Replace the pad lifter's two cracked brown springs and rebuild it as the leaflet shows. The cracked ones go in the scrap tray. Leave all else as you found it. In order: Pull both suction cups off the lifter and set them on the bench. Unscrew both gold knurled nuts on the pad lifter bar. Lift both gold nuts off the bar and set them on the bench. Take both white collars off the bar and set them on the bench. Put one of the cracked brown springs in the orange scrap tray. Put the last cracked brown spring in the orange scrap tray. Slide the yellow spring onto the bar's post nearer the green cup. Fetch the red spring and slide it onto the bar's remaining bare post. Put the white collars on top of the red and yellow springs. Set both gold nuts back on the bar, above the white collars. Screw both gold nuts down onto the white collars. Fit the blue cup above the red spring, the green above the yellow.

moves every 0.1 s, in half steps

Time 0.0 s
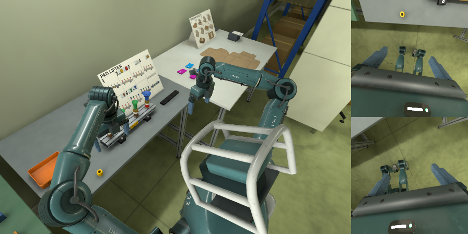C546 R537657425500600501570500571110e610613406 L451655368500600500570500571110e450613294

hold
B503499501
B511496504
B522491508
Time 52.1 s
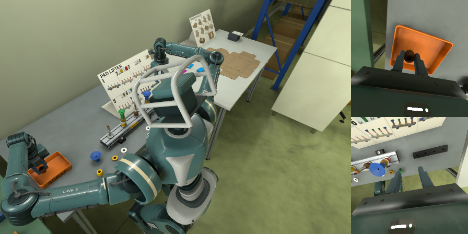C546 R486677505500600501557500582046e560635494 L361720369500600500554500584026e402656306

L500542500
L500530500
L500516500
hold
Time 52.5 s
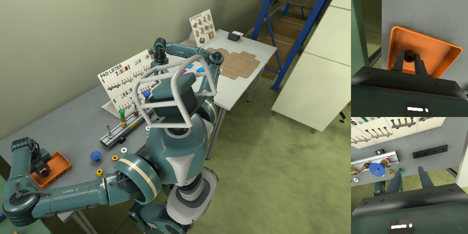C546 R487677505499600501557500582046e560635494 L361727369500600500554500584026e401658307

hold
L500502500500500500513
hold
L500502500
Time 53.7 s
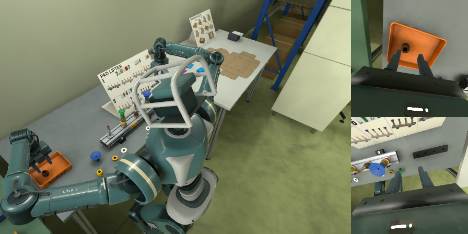C546 R486677505500600501557500582046e560635494 L364715373500600501554500584044e402654307

L567450567e495468534
L570454569500502500500e494472540
L572458572e495470546
L572458572e496470550
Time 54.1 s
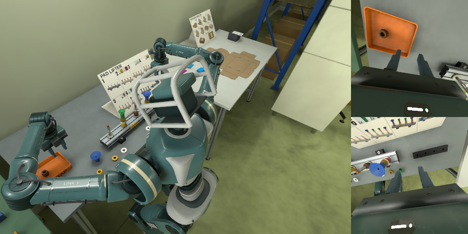C546 R486677505500600501557500582046e560635494 L379704388499600500555500583044e401647315

L572460572
L570462571
L570462571
L572462572
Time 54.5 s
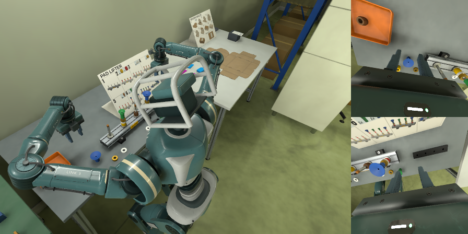C546 R486677505500600501557500582046e560635494 L395696403499600500555500583044e401642328

L572464572500502498500
L572466574e514472577
L574468574e520470578
L574468574500500500500e526472579
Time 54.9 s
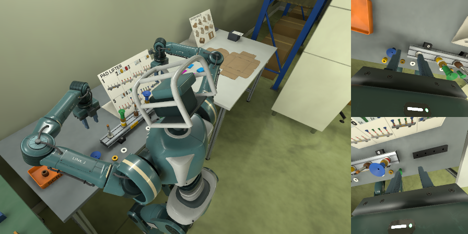C546 R486677505500600501557500582046e560635494 L411688419500600500556500583044e404636344

L573472576e530478581
L573474576e536480582
L573476576e540484581
L573480576500502500500e546488580
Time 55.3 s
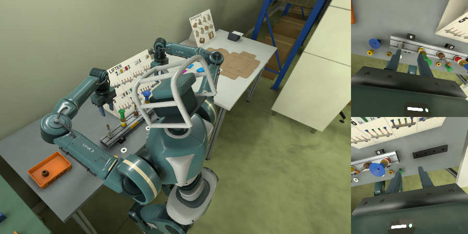C546 R486677505500600501557500582046e560635494 L425683434500600500556500583044e412631362

L575484576
L577490577
L575498576
L572514574
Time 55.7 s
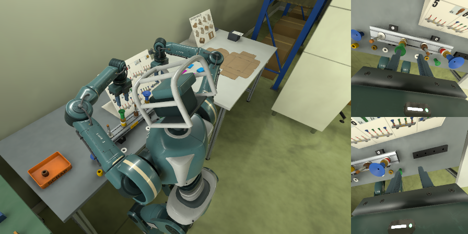C546 R486677505500600501557500582046e560635494 L444680452500600499556501583044e425631380

L565534567502502500500
L547546550
L524550528
L509538509
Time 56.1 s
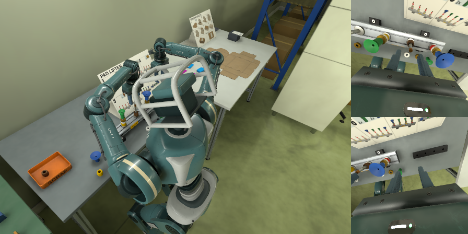C546 R487677505500600501557500582046e560635494 L454689463500600500557501582044e434637391

L502518502
hold
hold
L500528502
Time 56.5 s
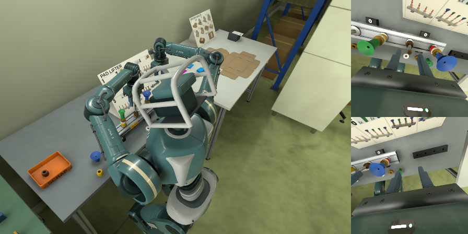C546 R486677505499600501557500582046e560635494 L455691463500600500557500582044e433638391

L500556502
L500570500e491524503
L498572500
L500566500
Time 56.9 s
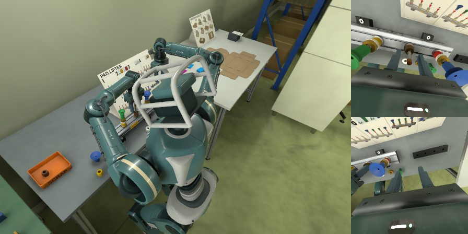C546 R486677505499600501557500582046e560635494 L455705464500600500557500582044e432643392

L500554500
L500532500
hold
hold
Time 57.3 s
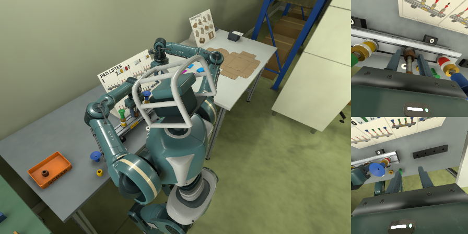C546 R486677505499600501557500582046e560635494 L454712464500600500557500582044e431647393

L500500500500500500460
L500500500500500500460
L500500500500500500460
hold
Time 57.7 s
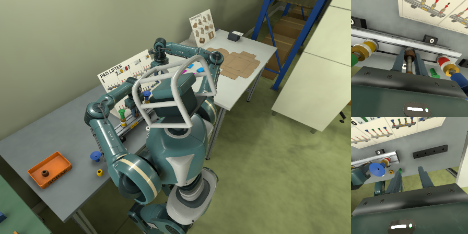C546 R486677505499600501557500582046e560635494 L454712464499600500557500582027e431647393

hold
hold
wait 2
L500478500
L500456500
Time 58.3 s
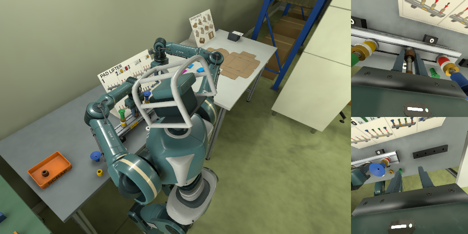C546 R486677505500600501557500582046e560635494 L455711464500600500557500582026e431646393

L500446500
L500446502
L498444502
L500444500
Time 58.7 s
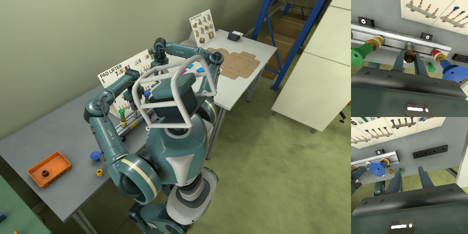C546 R486677505500600501557500582046e560635494 L454699464500600500557500582026e432641392

L500444500
L496444497
L483444481
L463444464
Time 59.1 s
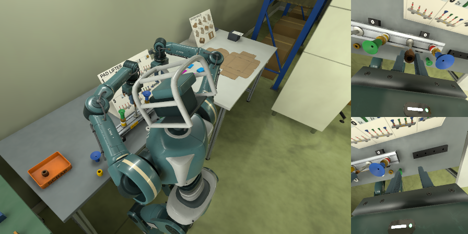C546 R487677505499600501557500582046e560635494 L453687462499600500557500582026e433635390

L444460445
L432480431e440478430
L424496426
L424504426
